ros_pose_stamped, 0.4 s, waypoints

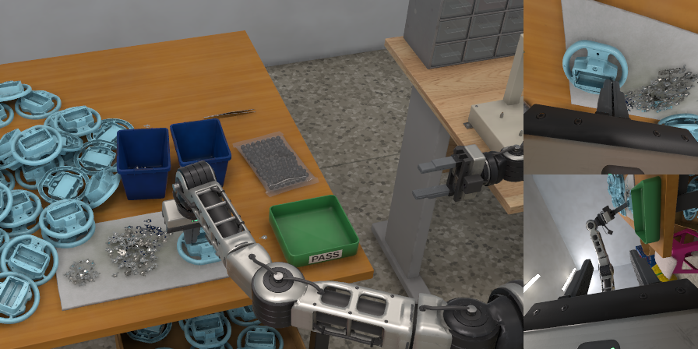R 490 73 134, 0 100 0, 0 0 -100, 60. L 548 540 44, 27 0 -96, 0 100 0, 1. Camera -650 806 1304, 71 -24 -66, -30 -95 3
right_pose: {position: {x: 0.4897, y: 0.0733, z: 0.1338}, orientation: {x: -0.707, y: -0.001, z: -0.002, w: 0.707}}
right_gripper: {position: 0.0603}
left_pose: {position: {x: 0.5479, y: 0.5403, z: 0.0442}, orientation: {x: -0.001, y: 0.990, z: 0.001, w: 0.138}}
left_gripper: {position: 0.0005}

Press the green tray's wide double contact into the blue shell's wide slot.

right_pose: {position: {x: 0.4895, y: 0.0735, z: 0.1340}, orientation: {x: -0.707, y: -0.001, z: -0.003, w: 0.707}}
left_pose: {position: {x: 0.5484, y: 0.5399, z: 0.0454}, orientation: {x: 0.000, y: 0.990, z: -0.003, w: 0.141}}
left_gripper: {position: 0.0000}
